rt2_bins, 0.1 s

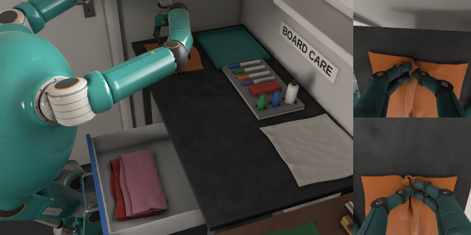R 608 12 818, -1 1 -100, -95 32 1, 0, tips 0 -6 141, 12 11 145, -12 9 144. L 671 193 818, -2 0 -100, 95 -33 -2, 0, tips 0 8 143, 12 -9 145, -12 -8 145. Base. Camera -94 -935 1622, 43 59 -68, 80 -60 -1

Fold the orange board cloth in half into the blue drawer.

0 128 128 128 128 128 128 255 128 130 128 128 128 128 128 127 127 128 128 128 128 128 128 255 128 128 128 128 128 128 128 128 128 128 128 128
